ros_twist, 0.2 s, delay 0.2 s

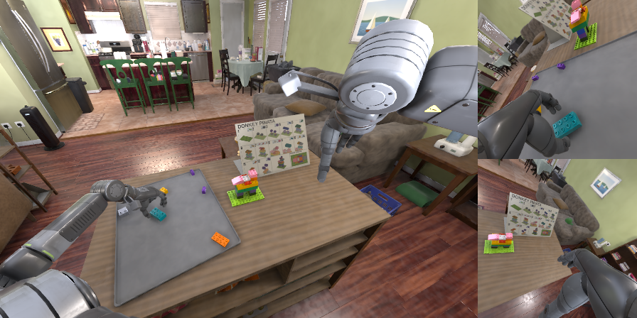R 436 7 428, 0 0 -100, 100 0 0, 96, tips 15 -12 123, 21 106 124, 4 106 125, -13 107 122, -28 104 102. L 356 560 50, 0 0 -100, -99 11 0, 53, tips 15 -12 124, 24 -81 125, 7 -81 125, -10 -40 66, -21 -39 60. Base. Camera 71 41 660, 73 35 -59, 43 -90 0

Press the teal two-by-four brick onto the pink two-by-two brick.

right_twist: {linear: {x: 0.000, y: 0.000, z: 0.000}, angular: {x: 0.00, y: 0.00, z: 0.00}}
right_gripper: {position: 0.096}
right_thumb: {thumb_x: 0.000, thumb_y: 0.000, thumb_z: 0.000}
right_index: {index_x: 0.000, index_y: 0.000, index_z: 0.000}
right_middle: {middle_x: 0.000, middle_y: 0.000, middle_z: 0.000}
right_ring: {ring_x: 0.000, ring_y: 0.000, ring_z: 0.000}
right_little: {little_x: 0.000, little_y: 0.000, little_z: 0.000}
left_twist: {linear: {x: 0.001, y: -0.001, z: -0.053}, angular: {x: 0.00, y: 0.00, z: 0.00}}
left_gripper: {position: 0.042}
left_thumb: {thumb_x: 0.000, thumb_y: 0.000, thumb_z: 0.000}
left_index: {index_x: 0.000, index_y: 0.000, index_z: 0.000}
left_middle: {middle_x: 0.000, middle_y: 0.000, middle_z: 0.000}
left_ring: {ring_x: 0.000, ring_y: 0.000, ring_z: 0.000}
left_little: {little_x: 0.000, little_y: 0.000, little_z: 0.000}
cmd_vel: {linear: {x: 0.000, y: 0.000}, angular: {z: 0.00}}
